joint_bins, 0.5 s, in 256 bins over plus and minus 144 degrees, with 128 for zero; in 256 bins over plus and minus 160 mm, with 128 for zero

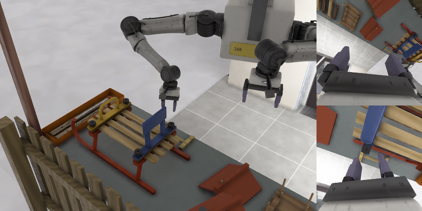R joints 67 81 -100 138 -133 62 -121, 335 -339 295, 28 4 -96, 14 -99 0, 44. L joints 110 16 -95 70 108 -97 54, 599 63 624, 0 0 -100, 0 -100 0, 94. Torso joints 522. Base. Camera 1547 21 1298, -75 -26 -62, -31 95 -2

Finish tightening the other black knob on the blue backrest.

125 126 125 124 126 122 117 120 128 128 128 128 128 128 128 255 128 128 128 128
